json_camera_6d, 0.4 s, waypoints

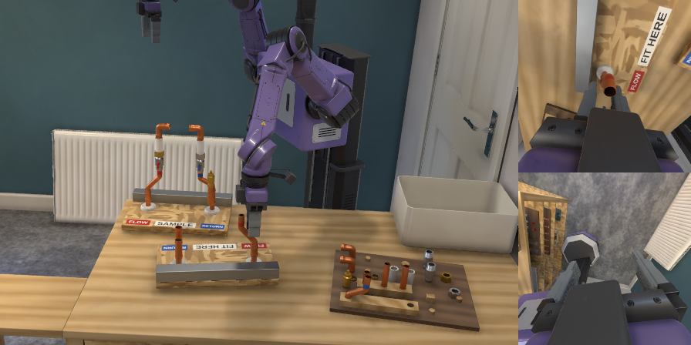R -377 -475 2151, -4 91 41, -46 -38 80, 94. L -15 139 1535, -5 91 40, -12 -41 91, 28. Base. Camera 878, 4 -91 -41
{"right": {"position": [-0.377, -0.475, 2.151], "rotation": [-0.887, 0.151, -0.437, -0.461, -0.379, 0.802], "gripper": 0.094}, "left": {"position": [-0.015, 0.139, 1.535], "rotation": [-0.992, 0.005, -0.127, -0.119, -0.405, 0.907], "gripper": 0.028}, "base": [0.000, 0.000, 0.000]}

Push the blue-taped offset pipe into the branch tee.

{"right": {"position": [-0.376, -0.476, 2.151], "rotation": [-0.887, 0.150, -0.438, -0.460, -0.379, 0.803], "gripper": 0.094}, "left": {"position": [0.037, 0.090, 1.483], "rotation": [-0.759, 0.199, -0.620, -0.644, -0.372, 0.669], "gripper": 0.028}, "base": [0.000, 0.000, 0.000]}
